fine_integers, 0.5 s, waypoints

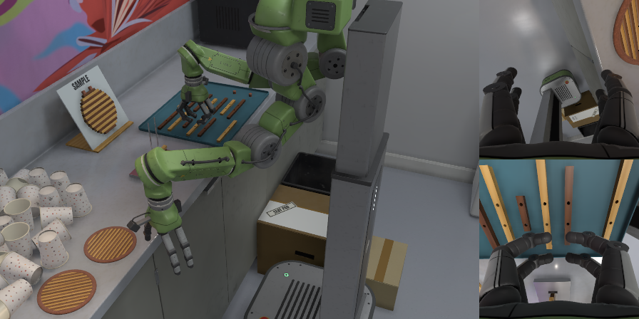R 476 -73 50, 0 0 -100, -100 0 0, 18, tips 18 -17 131, 18 17 131, -18 17 131, -18 -17 130. L 251 518 42, 0 0 -100, 87 -50 0, 126, tips 18 74 147, 18 -74 147, -18 -74 147, -18 74 147. Base. Camera -308 1288 940, 34 -75 -56, -92 -40 -3
47596,-7345,5039,-22160,22194,9,1805,1842,-1711,13081,1842,1694,13072,-1842,1727,13053,-1842,-1714,13042,25118,51775,4244,27155,15726,-33,12610,1842,7400,14657,1842,-7407,14654,-1842,-7407,14654,-1842,7407,14654,0,0,0

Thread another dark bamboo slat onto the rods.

45918,-16975,2425,-22223,22251,-36,1809,1842,-1721,13088,1842,1701,13049,-1842,1687,13048,-1842,-1698,13046,25112,51735,4277,27176,15736,-15,12610,1842,7400,14657,1842,-7407,14654,-1842,-7407,14654,-1842,7407,14654,-9,-4,-1
